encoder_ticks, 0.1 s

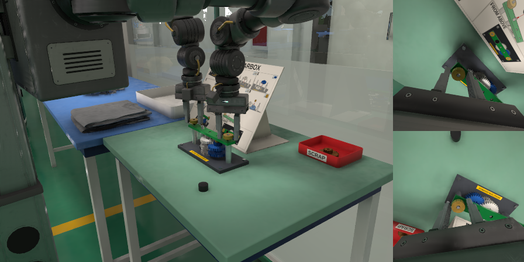R joints 89 20 -110 113 -72 -8 149, 438 -139 899, 0 0 -100, -55 84 0, 38. L joints 103 -2 -131 103 -47 4 -143, 454 49 900, 0 0 -100, 43 -90 0, 38. Torso joints 791. Base. Camera -143 -775 1220, 56 76 -33, 80 -60 -5
3062,2271,800,3329,1232,1954,3739,38,3222,2028,554,3223,1518,2096,425,38,791,0,0,2048

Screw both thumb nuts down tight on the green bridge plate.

3062,2264,778,3321,1253,1949,3479,38,3190,2044,583,3213,1481,2077,661,38,799,0,0,2048
